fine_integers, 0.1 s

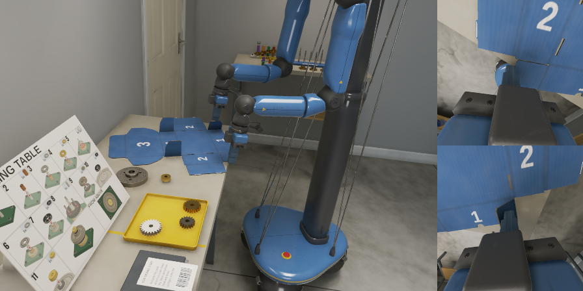R 443 -76 56, 14 1 -99, 8 -100 0, 0. L 420 213 13, 14 1 -99, 8 -100 0, 0. Base. Camera 700 1349 666, -17 -87 -45, -98 16 6
44269,-7609,5596,-31297,-1253,-2161,0,42043,21339,1344,-31241,-1293,-2185,0,0,0,0

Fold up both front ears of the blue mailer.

44059,-5786,3469,-31260,-1249,-2153,100,42047,21331,1335,-31252,-1298,-2188,0,0,2,4
